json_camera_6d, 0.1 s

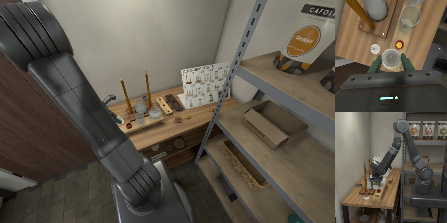R -306 48 775, 25 43 87, 74 49 -46, 54. Base. Camera 1458, 0 -68 -73
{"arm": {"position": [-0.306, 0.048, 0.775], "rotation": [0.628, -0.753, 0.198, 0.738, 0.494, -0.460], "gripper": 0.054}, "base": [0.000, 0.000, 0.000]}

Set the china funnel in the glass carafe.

{"arm": {"position": [-0.287, 0.013, 0.779], "rotation": [0.513, -0.820, 0.253, 0.834, 0.407, -0.372], "gripper": 0.044}, "base": [0.000, 0.000, 0.000]}
